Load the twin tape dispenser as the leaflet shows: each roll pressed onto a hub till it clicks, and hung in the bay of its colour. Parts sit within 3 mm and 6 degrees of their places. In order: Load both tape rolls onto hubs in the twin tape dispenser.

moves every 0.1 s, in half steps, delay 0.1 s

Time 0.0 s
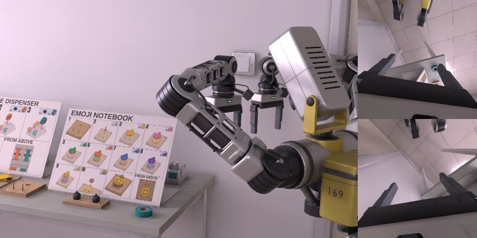C511 R573599717500600500424500436110e645545719 L532594664500600500423500436110e497552602

hold
R500498500 L500498500
R500490500e500490500 L500490500e500490500
R500478500e500478500 L500478500e500478500
R500468500e500468500 L500468500e500468500
R500462500e500462500 L500462500e500462500
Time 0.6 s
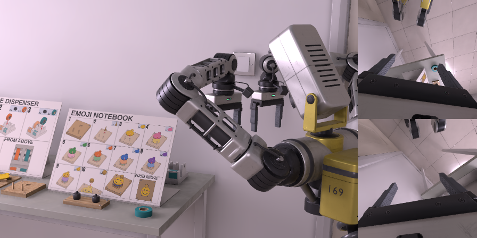C511 R573596717500600500424500436110e645543719 L532592664500600500423500436110e497550602

R500454500e501458498 L500454500e502458501
R500450500e499458497 L500450500e502458501
R500456500e500460500 L500456500e502460501
R500462500e500460500 L500462500e500460500
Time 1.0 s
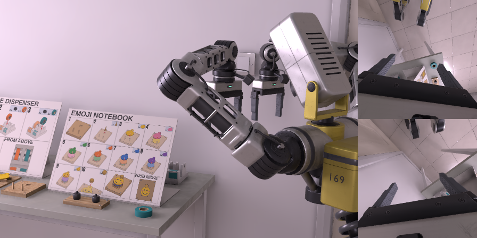C511 R573585717500600500424500436110e645532718 L532581664500600500423500436110e498539602

R500462500e500460500 L500462500e500460500
R500458500e500460500 L500458500e500460500
R500460500e500460500 L500460500e500460500
R500460500e500460500 L500460500e500460500
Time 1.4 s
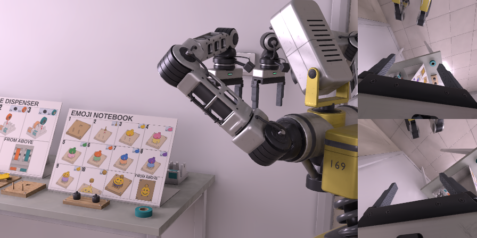C511 R573578717500600500424500436110e645525718 L532573664500600500423500436110e498532602

R500462500e500460500 L500462500e500460500
R500460500e500460500 L500460500e500460500
R500462500e500460500 L500462500e500460500
R500460500e500460500 L500460500e500460500
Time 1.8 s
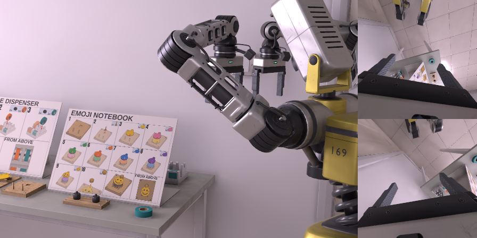C511 R573569717500600500424500436110e645517718 L532564664500600500423500436110e498523602

R500462500e500460500 L500462500e500460500
R500462500e500460500 L500462500e500460500
R500462500e500460500 L500462500e500460500
R500458500e500460500 L500458500e500460500
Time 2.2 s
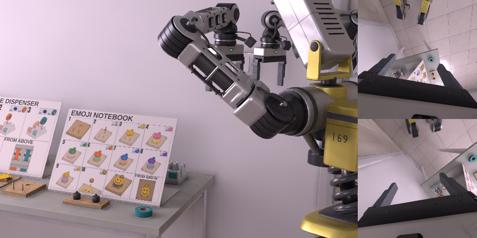C511 R573560717500600500424500436110e645508718 L532556664500600500423500436110e498514602

R500458500e500460500 L500458500e500460500
R500460500e500460500 L500460500e499460502
R500462500e500460500 L500462500e500460500
R500462500e500460500 L500462500e500460500
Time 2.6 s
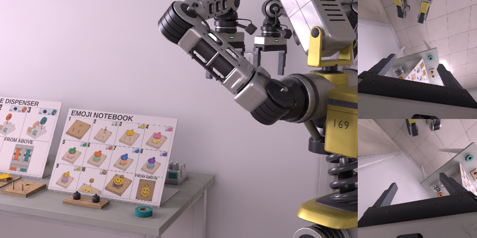C511 R573551717500600500424500436110e645499718 L532546664500600500423500436110e498506602

R500466500e499462502 L500466500e498462499
R500476500e501466504 L500476500e496466501
R500486500e501480503 L500486500e498480499
hold
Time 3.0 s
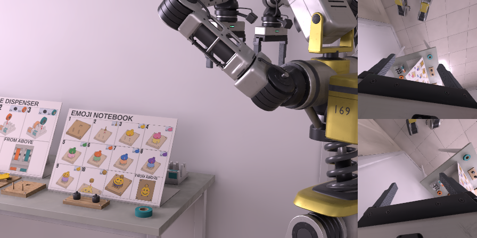C511 R573544717500600500424500436110e645491719 L532539664500600500423500436110e497497602

hold
B498500502
B491500511
B480500525
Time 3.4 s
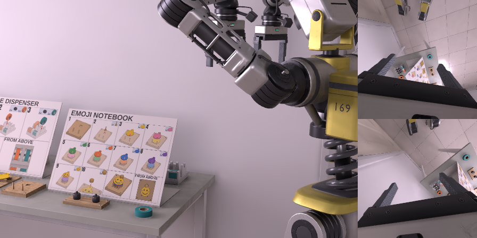C511 R573544717500600500424500435110e645490719 L532539664500600500424500435110e498497601

L502498494 B468499539
R500498494 B458498551
B450497561
B445497568
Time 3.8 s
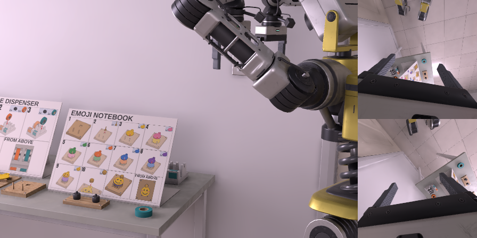C511 R571544703500600500431500427110e643490713 L536539646500600500431500428110e509497580

L501498498 B442496571
B441496572
B443496570
B447497565
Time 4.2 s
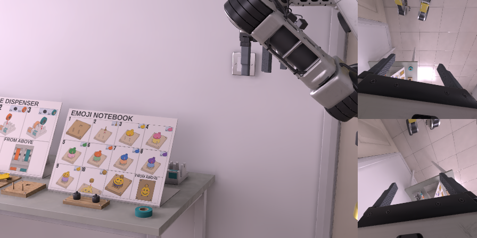C511 R574544673500600500451500413110e640490699 L553539609500600500450500413110e547497535

B454497557
B463498546
L499502504 B474499533
B485500519
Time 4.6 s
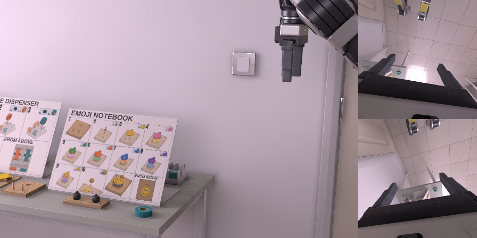C511 R579543655500600500464500407110e641490692 L568539589500600500464500407110e568497518

R497500503
R499500504 L497500503
hold
hold
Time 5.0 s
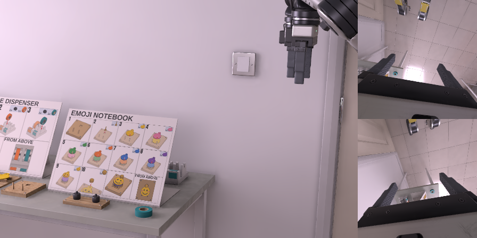C511 R580543652500600500467500406110e641490690 L571539585500600500467500406110e574497514

hold
L500500500
hold
hold
hold
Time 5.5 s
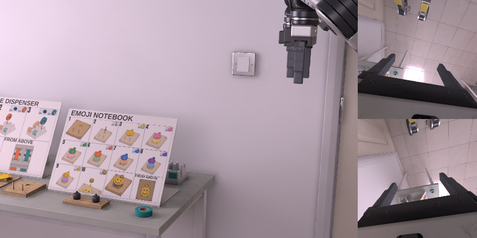C511 R580543652500600500467500406110e641490690 L571539585500600500467500406110e573497514

B502500501
B508500505
B518500511
B529500518
B539501524
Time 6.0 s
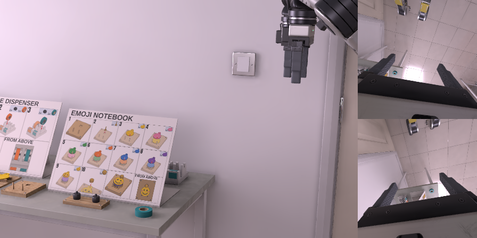C511 R576543652500600500469500405110e636490691 L569539585500600500468500405110e571497514

B547502529
B554502534
B560502538
B564502540
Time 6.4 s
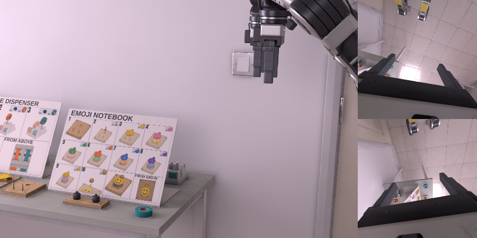C511 R548543650500600500478500402110e598490695 L547539582500600500478500402110e555497512

B566502541
R499500497 B567502542
L501500498 B566503541
B562503539
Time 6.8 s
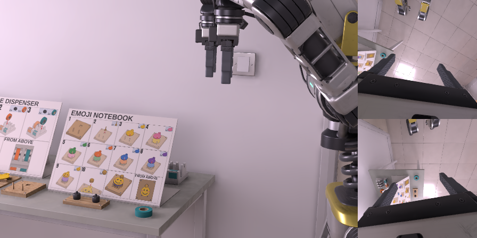C511 R516543644500600500489500401110e567490696 L523539578500600500489500401110e541497509

B557502536
B551501532
B544501528
B535501522
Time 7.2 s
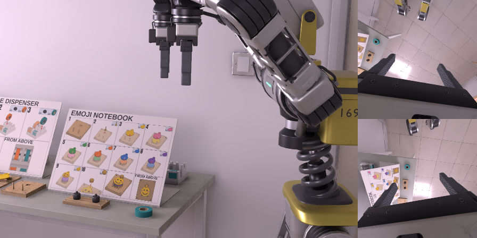C511 R486544635500600500500500400110e531490692 L500539570500600500500500400110e526497503

B525501516
R504498501 L504498501 B515500509
hold
hold
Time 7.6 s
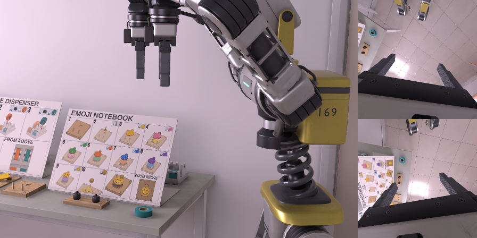C511 R472544630500600500506500400110e514490689 L489539565500600500506500400110e519497500

hold
hold
hold
hold
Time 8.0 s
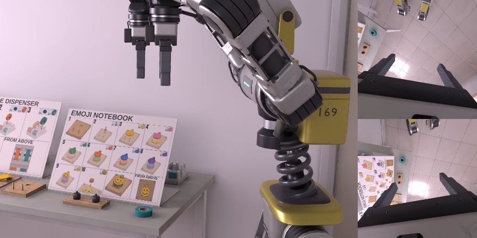C511 R473543630500600500506500400110e514490689 L490539565500600500505500400110e519497501

hold
R499500502500506506500e499506508
R497502503500512513500e499512516
R492514510500518519500e500518525
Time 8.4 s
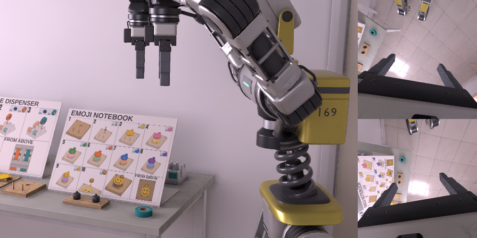C511 R472543630498600500504500400110e514490690 L490539565500600500505500400110e519497501

R485528518501524523497e503520530
R479546531501528523500e509518530
R475560542503528524494e513518532
R475570557504528525500
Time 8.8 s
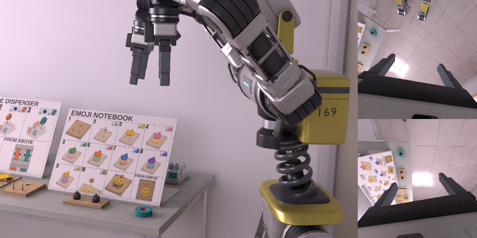C511 R469550634482598503487500401107e515494696 L490539565500600500505500400110e519497500

R478574571507528523495
R483568583508526522500
R489560591506526519494
R499546599507524517500e537550561
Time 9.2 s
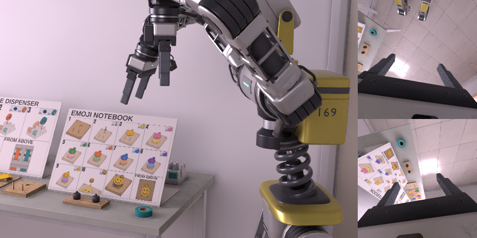C511 R465565649467594512466500406096e519500704 L490539565500600500505500400110e519497500

R507532606508522515495
R516518611506522513500
R524504611507520511496
R528494611506518508500
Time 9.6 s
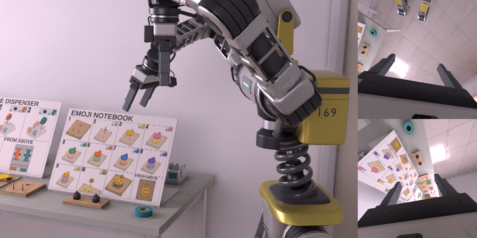C511 R467573675459588524449499414081e534518721 L490539565500600500505500400110e519497501

R531486609506516506500
R534482606505514504500
R535482604506514502500e537666504
R537484605504514499500e535616489
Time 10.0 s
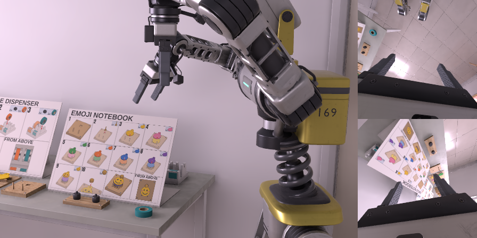C511 R473570698457585530440498420081e546554727 L490539565500600500505500400110e519497501

R540486608505514497500e542574487
R537490609503512499500e552546490
R535500611501512498500e558528492
R528514611501510498500e559514492
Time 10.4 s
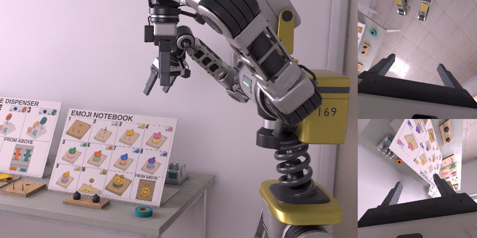C511 R480567718459585535433499425081e554565725 L490539565500600500506500400110e519497500

R521528606501508498500e557504494
R513546599501508496500e547508492
R505560592501508496500
R495572583499506497500
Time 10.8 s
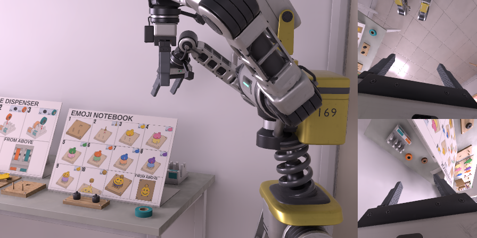C511 R485574740463585537428499430081e565568723 L490539565500600500505500400110e519497500

R490582573499504497500
R485588563499504497500
R482594555497504497500
R477596549
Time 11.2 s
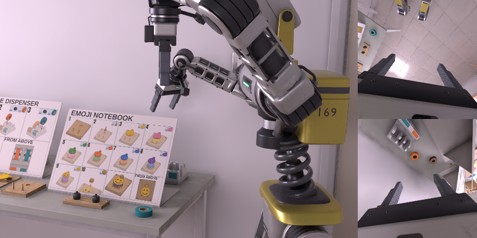C511 R483591756467587537425500433081e568570722 L490539565500600500505500400110e519497500

R474596546498502499500
R472598541498502499500
R471598537498500499500
R470596534498500499500
